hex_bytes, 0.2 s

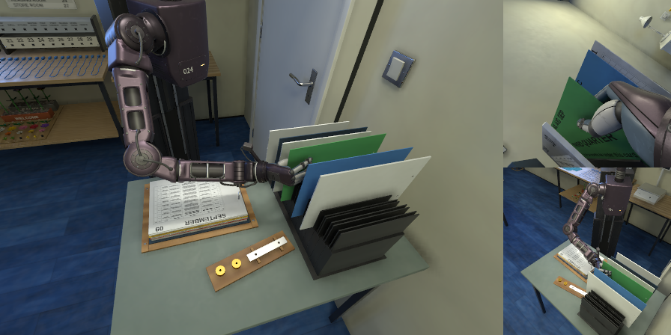R 181 423 475, 88 -23 42, 38 -19 -90, 0, tips 13 32 104, 18 45 106, 3 44 104, -11 41 102, -24 42 91. Base. Camera 660, 4 70 72, 100 -6 0

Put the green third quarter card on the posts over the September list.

8DB7E2671800800800FE28008217F37FA7ED7FC7FF7F37FD800800800800800800800800800
